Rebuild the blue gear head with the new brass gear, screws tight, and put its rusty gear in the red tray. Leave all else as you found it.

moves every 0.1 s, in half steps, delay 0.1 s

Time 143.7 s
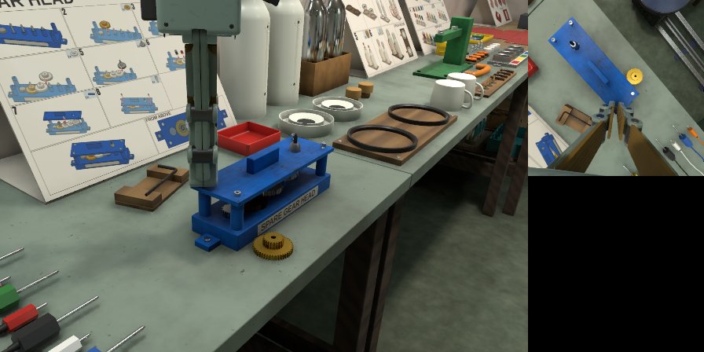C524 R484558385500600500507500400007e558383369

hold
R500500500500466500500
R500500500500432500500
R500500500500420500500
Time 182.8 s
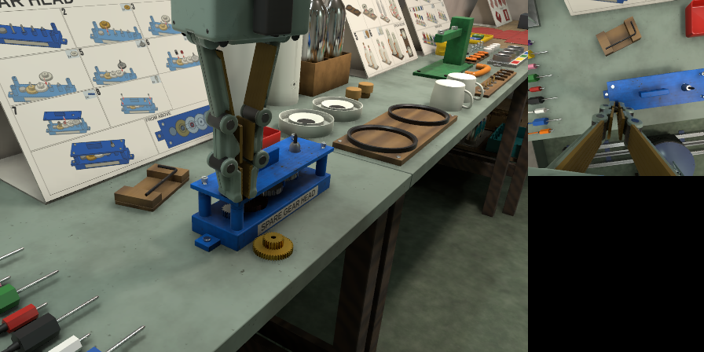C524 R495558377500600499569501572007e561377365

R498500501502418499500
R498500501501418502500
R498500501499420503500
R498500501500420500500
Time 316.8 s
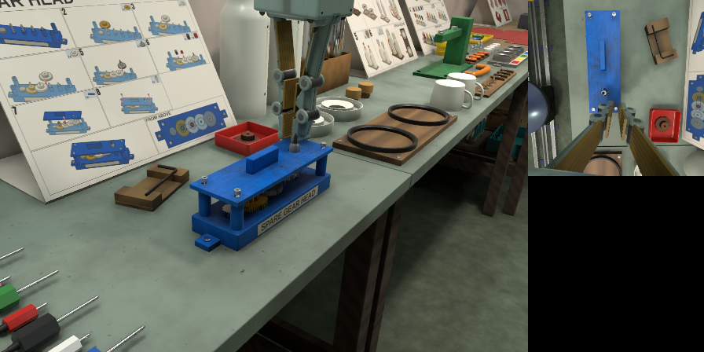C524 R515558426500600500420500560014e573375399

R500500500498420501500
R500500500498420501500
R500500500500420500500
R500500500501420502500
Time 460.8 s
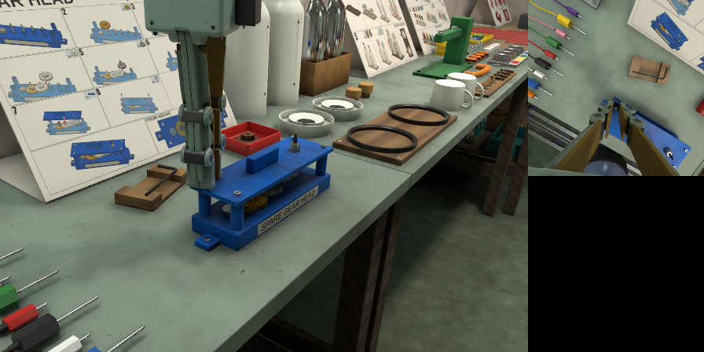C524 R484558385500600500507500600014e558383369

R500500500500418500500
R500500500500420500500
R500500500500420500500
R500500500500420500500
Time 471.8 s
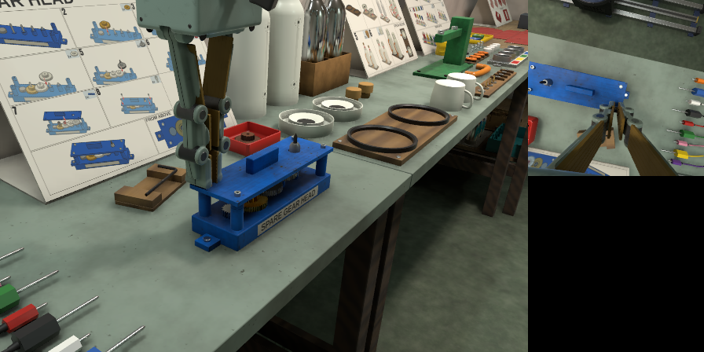C524 R484558385500600500447500415007e558383369

hold
hold
hold
R500500500500534500500
R500500500500568500500
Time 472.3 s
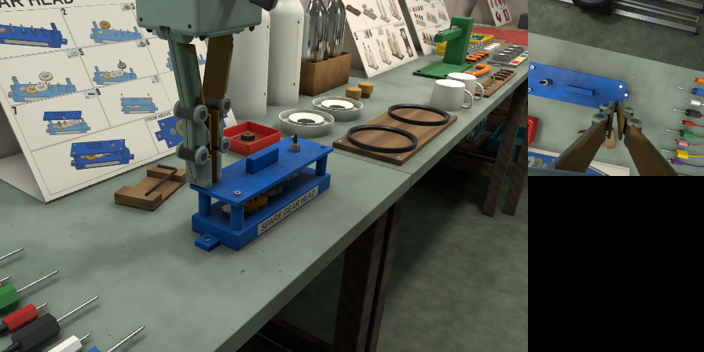C524 R484558385500600500439500421007e558383369

R500500500500582500500
R500500500500582500500
R500500500500582500500
R500500500500582500500
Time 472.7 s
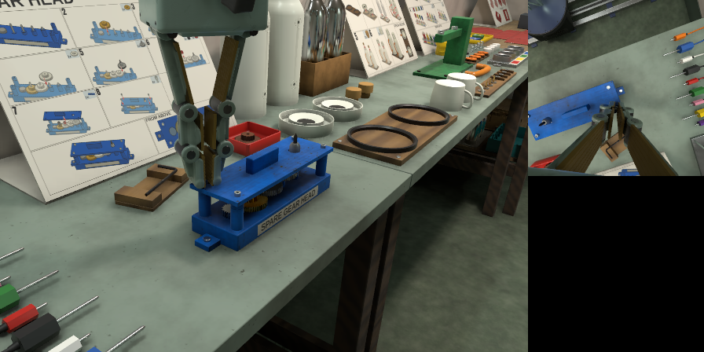C524 R484558385500600500404500471007e558383369

R500500500500580500500
R500500500500580500500
R500500500500580500500
R500500500500580500500
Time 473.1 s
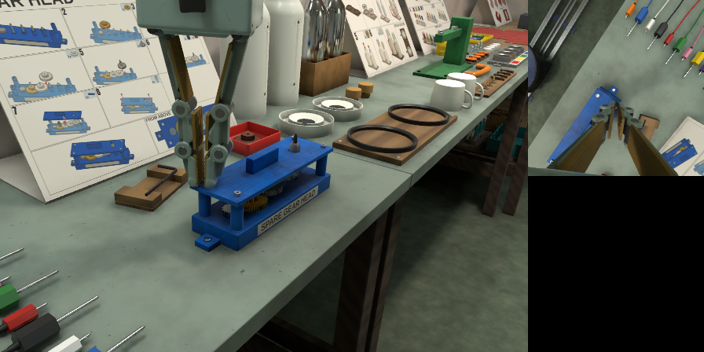C524 R484558385500600500405500531007e558383369

R500500500500580500500
R500500500500582500500
R498500501500582500500
R498500501498580501500
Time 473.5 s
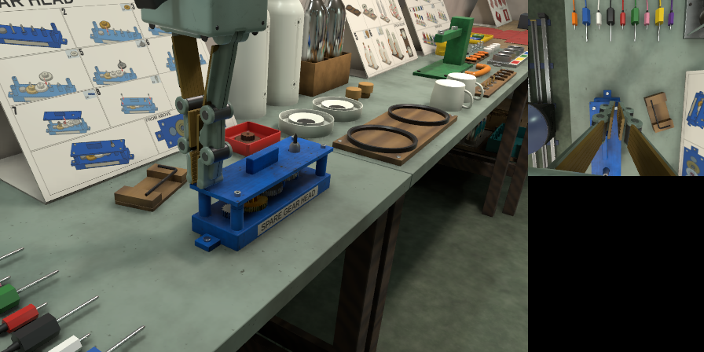C524 R484558385500600500441500581007e558383369

R498500501498580501500
R498500501500582500500
R498500501502580499500
R498500501500580500500
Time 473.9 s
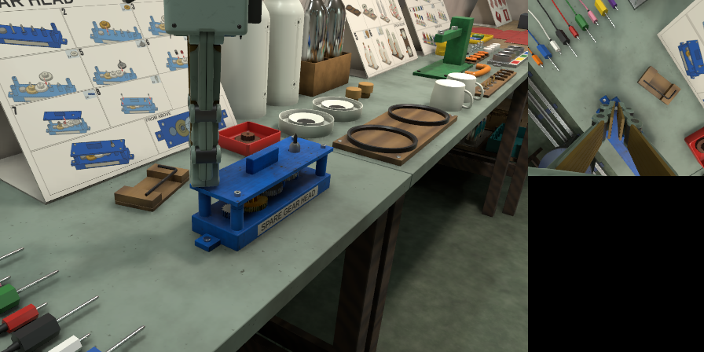C524 R484558385500600500498500600007e558383369

R498500501498580501500
R498500501500580500500
R498500501500582500500
R498500501501582502500
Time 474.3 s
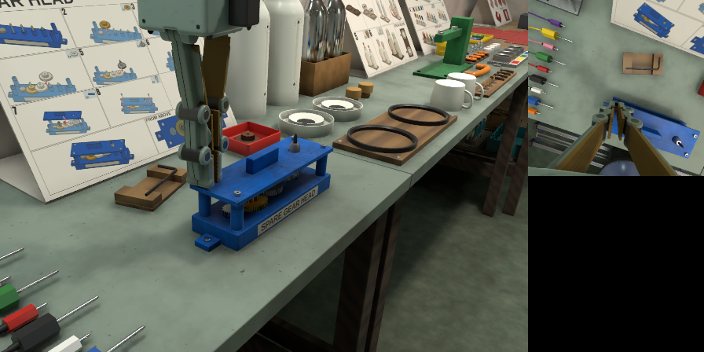C524 R484558385501600500556500583007e558384369

R498500501501580502500
R500500500500580500500
R500500500500580500500
R500500500500582500500
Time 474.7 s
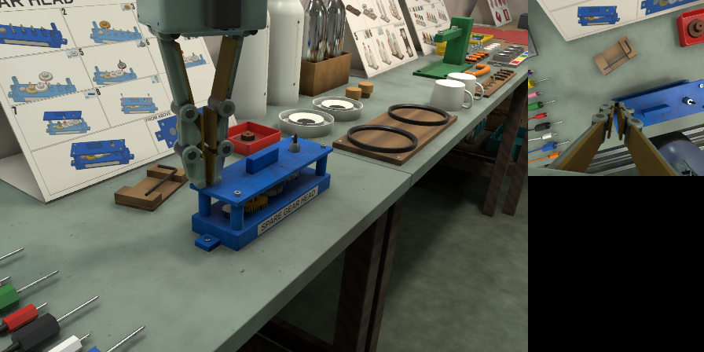C524 R484558385500600500593500536008e558383369

R500500500500582500500
R500500500498580501500
R500500500498580501500
R500500500500580500500
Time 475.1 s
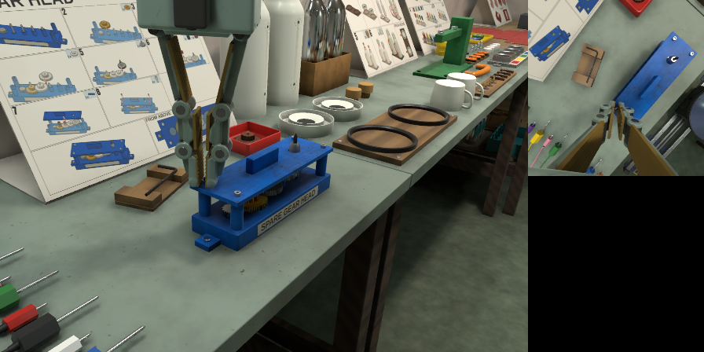C524 R484558385500600500597500476007e558383369

R500500500500582500500
R499500498500580500500
R498500501500580500500
R498500501500580500500
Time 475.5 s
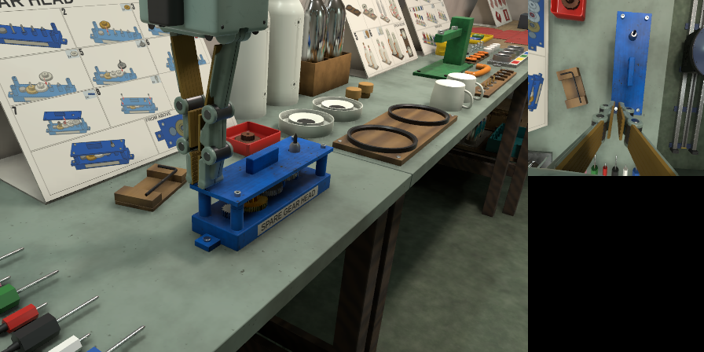C524 R484558385500600500565500424008e558383369

R498500501500582500500
R498500501500580500507
R498500501500560500500
R500500500501526502500
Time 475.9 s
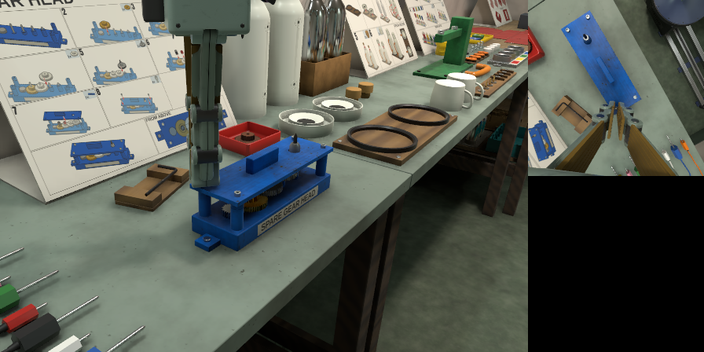C524 R484558385500600499516499401008e558384369

hold
R500500500500500500500
hold
hold
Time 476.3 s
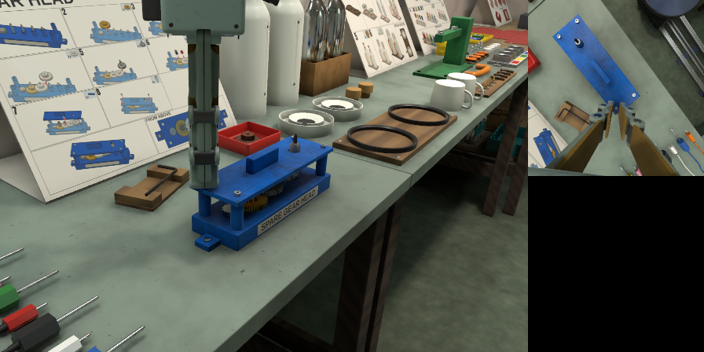C524 R484558385500600500513500401014e558383369

hold
R500476500500498500500
R500452500500494500504
R498448504500480500500
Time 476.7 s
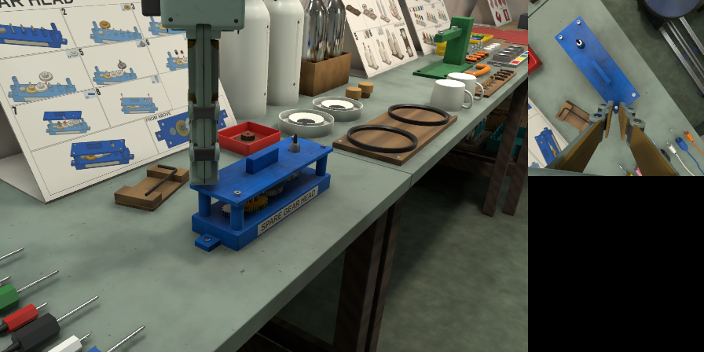C524 R484553385500600500515500401014e560380369

R496468508500464500500
R492488513501448497500
R493494515502434499500
R489502515500426500500
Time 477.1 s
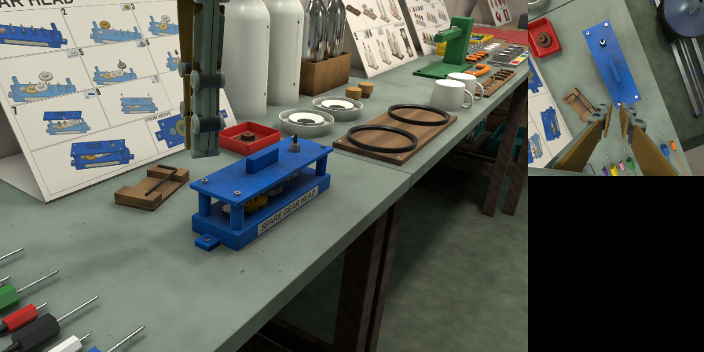C524 R483549388500600500550500413018e561378370

R490502517500426500500
R490500517500426500500
R490500517500426500500
R490500517500424500500
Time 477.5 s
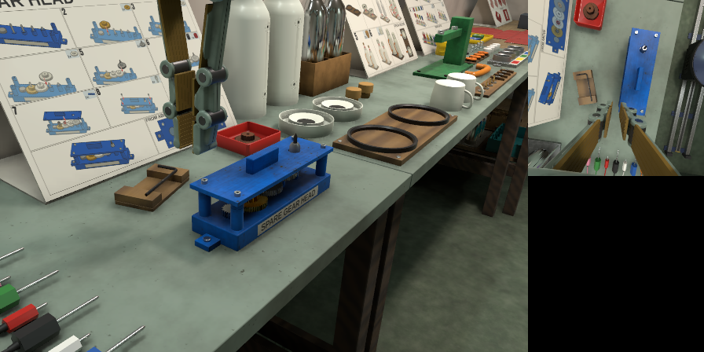C524 R480549391500600500589500454018e561380372

R490502517500424500500
R490502517500424500500
R490500517500426500500
R490500517501426502500
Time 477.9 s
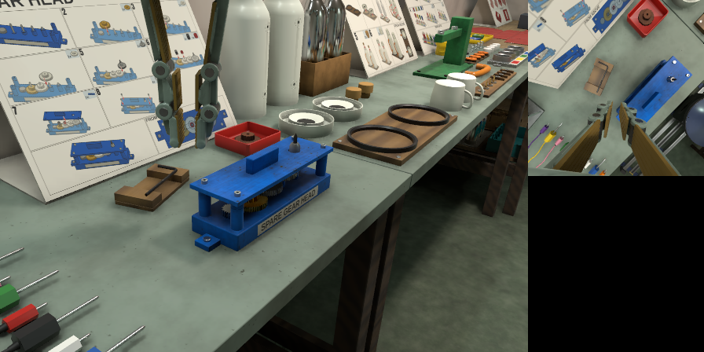C524 R478549395501600500600499509018e560382374

R488500518501424502500
R490500517500424500500
R490500517500424500500
R490500517501426502500
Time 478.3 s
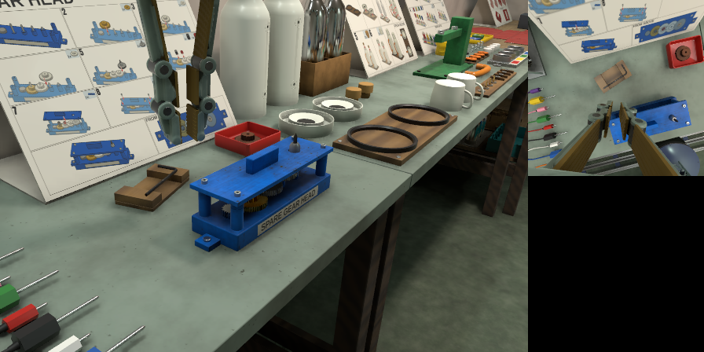C524 R476549399501600500578500562018e559384376

R490500517501426502500
R490500517500424500500
R488500518500424500500
R488500518500426500500
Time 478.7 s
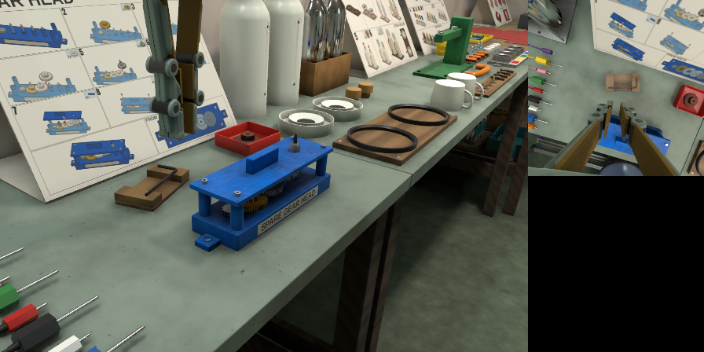C524 R474549402500600500532500595018e559387378

R490500517500426500500
R490500517501424502500
R491500516501424502500
R490500517500424500500
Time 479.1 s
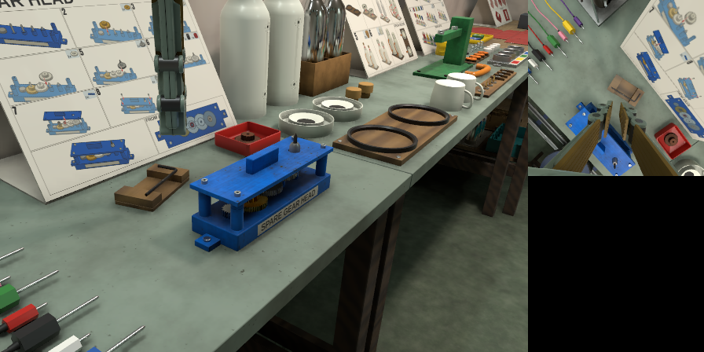C524 R472549406500600500476500597018e559389380

R488502518500424500500
R490502517500426500500
R491500516501426502500
R489500515501430502500
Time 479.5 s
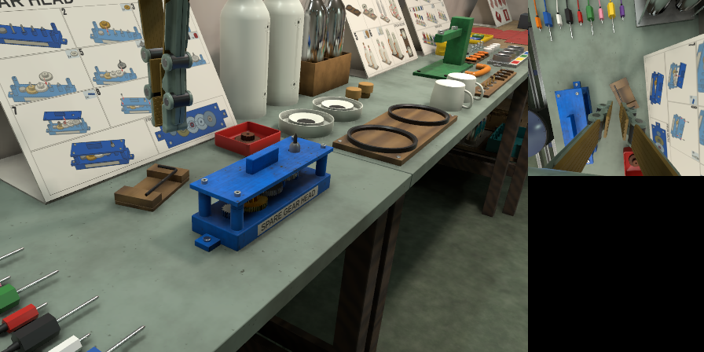C524 R469549409500600500427500569018e558392382

R490502514500438500500
R492518513500450500500
R494534509499462503500
R498552504499480503500
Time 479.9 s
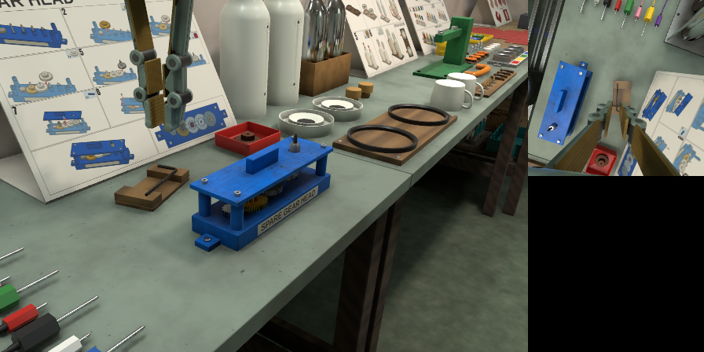C524 R468553412500600500406501535018e557397384

R499558503501494502500
R500550500
R500538500
R500516500
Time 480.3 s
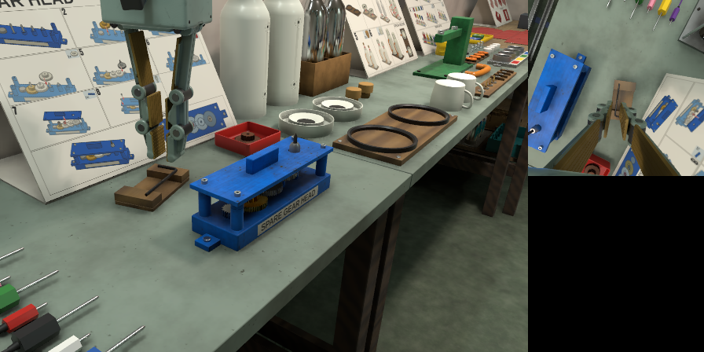C524 R467563412500600500405500533018e554404385

hold
hold
hold
R500522500
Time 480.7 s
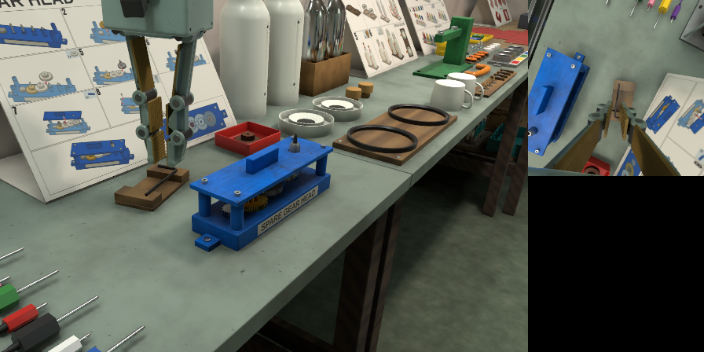C524 R467564412500600500406500533018e554404385

R498540501
R498544501
R500528500
R502512499
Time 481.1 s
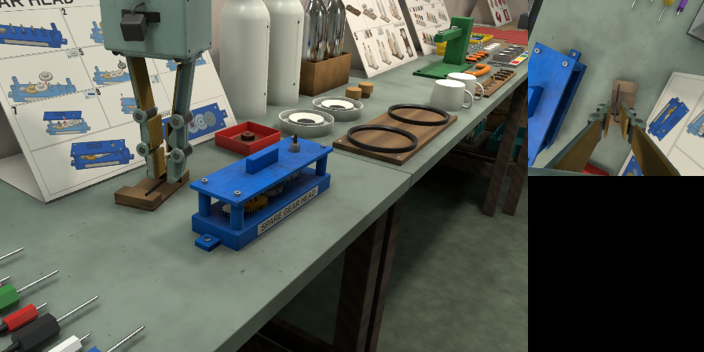C524 R467571412500600500406500533018e553410385

hold
hold
R498498501500500500482
hold
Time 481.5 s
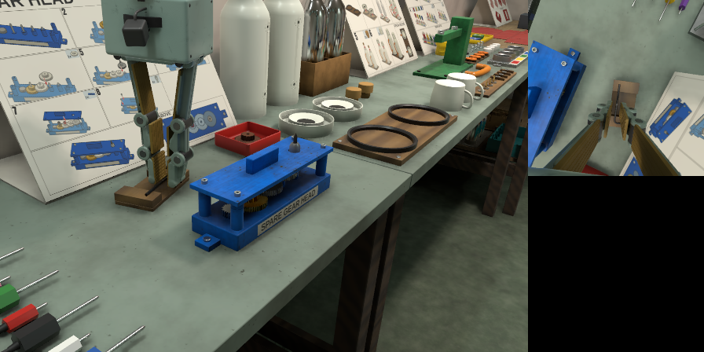C524 R467572412500600500406500533018e553410385

hold
R500500500
hold
hold
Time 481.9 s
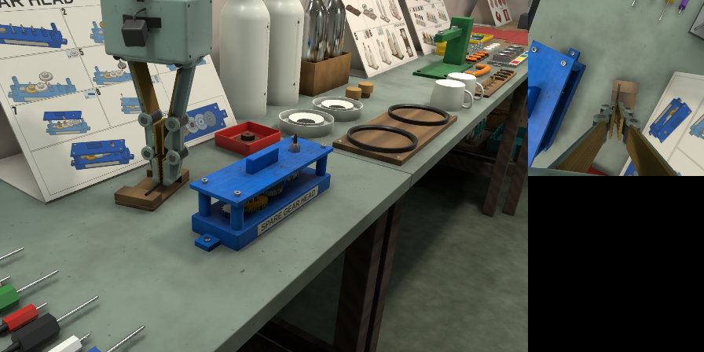C524 R467572412500600500406500533003e553410385

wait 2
R500472500
R500440500
R502412499
R502410499
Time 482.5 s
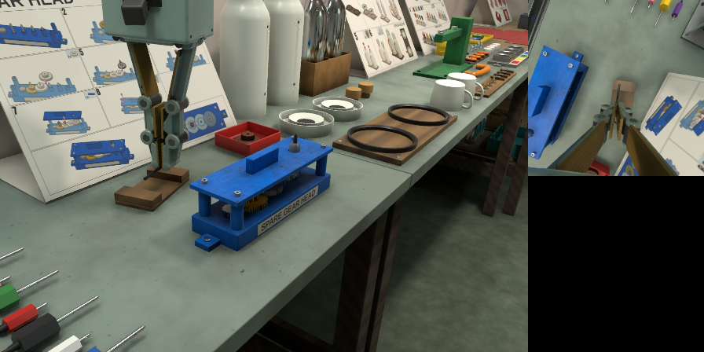C524 R467561412499600501406498533003e555401384

R517422496498504497500
R533440492498506497500
R556468486499508498500
R578486480501510497500
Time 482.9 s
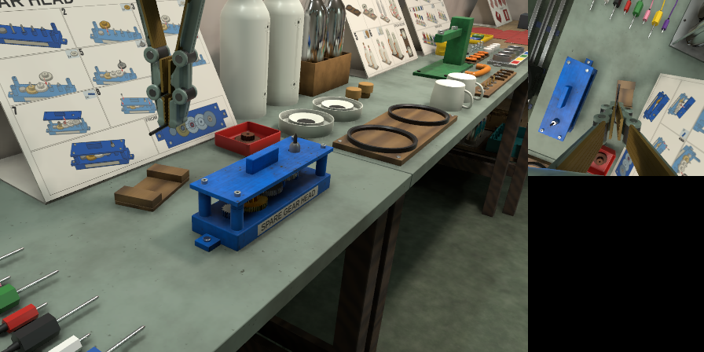C524 R474548411499600500407499537003e561386383

R597498475501514497500
R604498472499516496500
R611500470497516495500
R611500470497516495500
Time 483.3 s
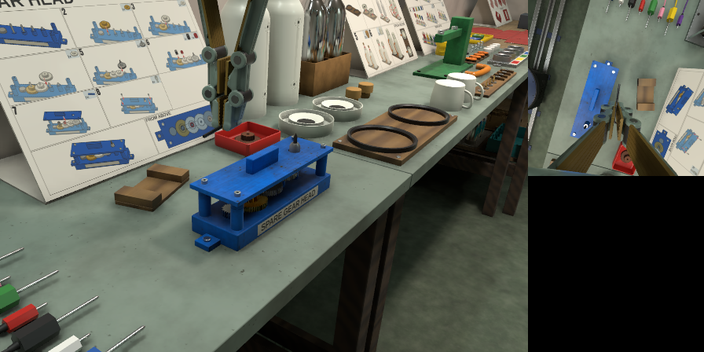C524 R496548405497600501412497547003e568371381

R609500471498516494500
R604500472498514494500
R596502473498512494500
R582508478498512494500
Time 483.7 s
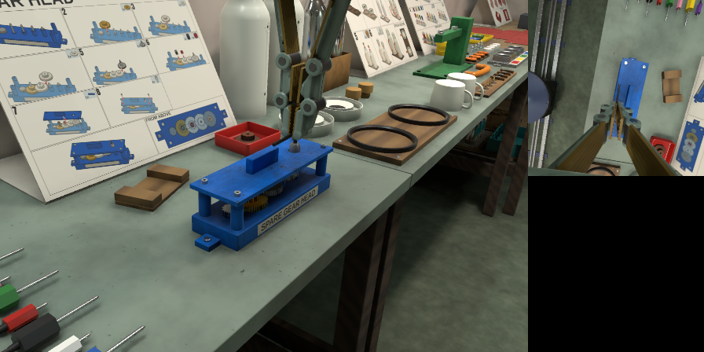C524 R518548398498600501417498556003e575360380

R557528485498508494500
R533550492498504494500
R512564496
R500558500499502498500
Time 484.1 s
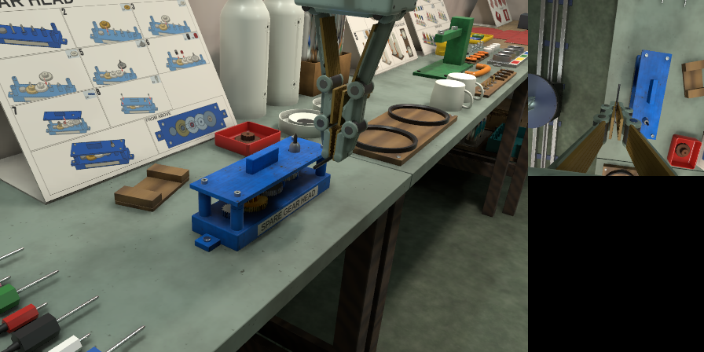C524 R527557396501600500420501559003e572364381

R487540509
R480522516
R481502515
R487492509
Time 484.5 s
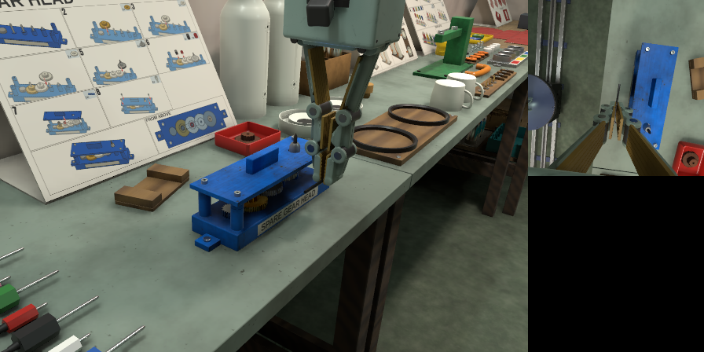C524 R523562399501600499420501560003e569370383

R493486505
R497484502501500502500
R498482504
R495482503
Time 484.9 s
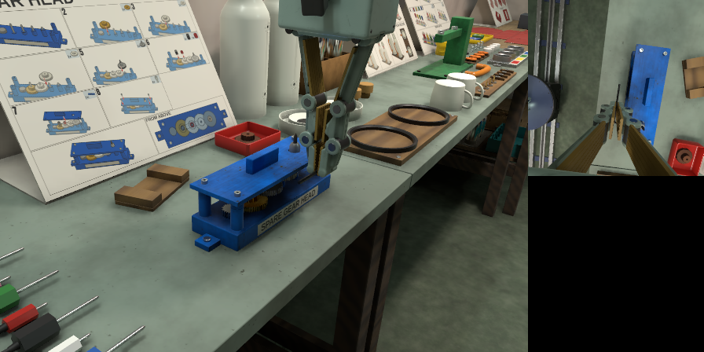C524 R522559399500600500420500560003e571368383

R492486506
R490486507
R487486509
R485488510
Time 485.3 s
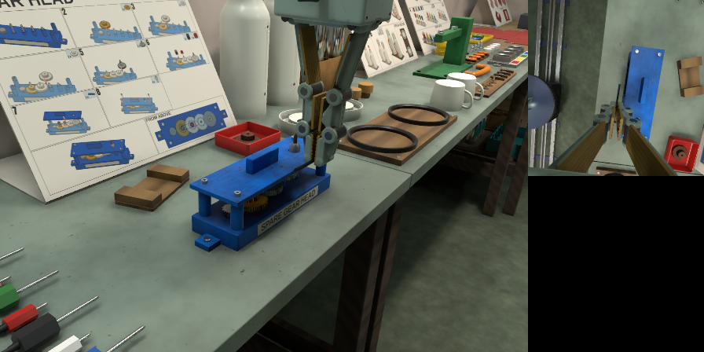C524 R520556401500600500420500560003e572367383

R485494510
R490496510
R495498506
R497500502501500502500
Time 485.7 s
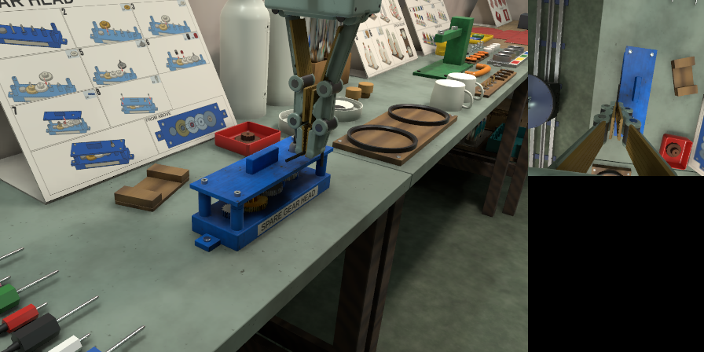C524 R518555403500600500420500560003e572367384

hold
hold
R502480499
R500464500
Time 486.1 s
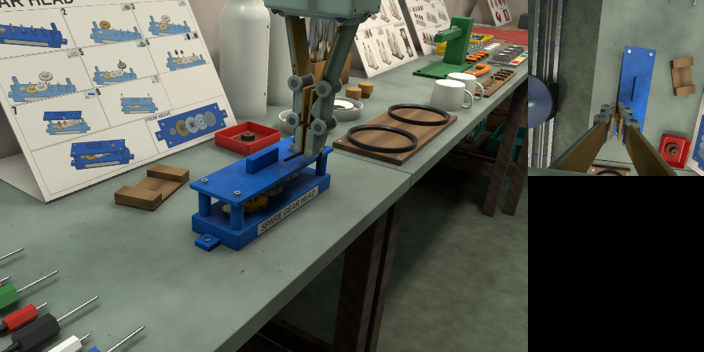C524 R518554403499600500420499560003e572366383

R501460502499504498500
R497472507499510498500
R493486515499526498500
R490496521500544500500
